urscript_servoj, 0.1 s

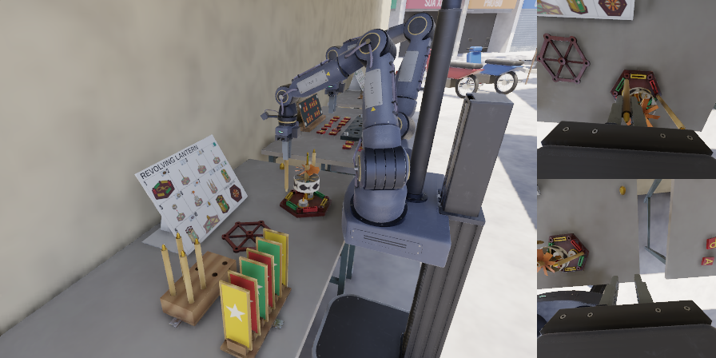R joints 14 -4 2 106 -21 74 -7, 340 -351 1148, 0 0 -100, 0 -100 0, 28. L joints -74 56 -62 97 32 63 4, 415 -12 1042, 0 1 -100, -2 -100 -1, 13. Torso joints 585. Base. Camera 8 988 1460, 40 -81 -43, -90 -43 -2
servoj([0.2377, -0.0625, 0.0315, 1.8440, -0.3591, 1.2992, -0.1209]) # right
rq_move(191) # right
servoj([-1.2971, 0.9801, -1.0855, 1.6860, 0.5668, 1.1021, 0.0717]) # left
rq_move(225) # left
set_torso([0.585])
set_base([0.000, 0.000, 0.0000])

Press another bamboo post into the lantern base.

servoj([0.2383, -0.0609, 0.0308, 1.8450, -0.3588, 1.2965, -0.1213]) # right
servoj([-1.3024, 1.0674, -1.0327, 1.5882, 0.6176, 1.1223, 0.1519]) # left
rq_move(255) # left
set_base([0.000, 0.000, 0.0003])
